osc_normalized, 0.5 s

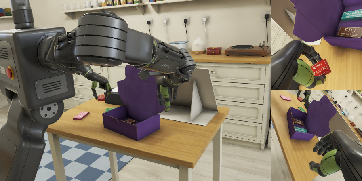R 303 -363 1022, 13 17 -98, 54 82 22, 26, tips 15 26 124, 21 67 126, 3 67 125, -12 68 121, -28 70 110. L 421 176 918, 3 1 -100, -77 64 -2, 32, tips 15 -16 124, 24 -63 126, 6 -64 125, -10 -43 56, -22 -42 51. Base. Camera -324 -918 1335, 64 71 -29, 73 -68 -8

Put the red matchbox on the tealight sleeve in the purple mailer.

[0.003, -0.005, -0.002, 0.000, 0.000, 0.000, 0.46, 0.000, 0.000, 0.000, 0.000, 0.000, 0.000, 0.000, 0.000, 0.000, 0.000, 0.000, 0.000, 0.000, 0.000, 0.000, -0.074, -0.686, -0.006, -0.008, 0.002, -0.581, 0.64, 0.000, 0.000, 0.000, 0.000, 0.000, 0.000, 0.000, 0.000, 0.000, 0.000, 0.000, 0.000, 0.000, 0.000, 0.000, 0.000, 0.000, 0.000]
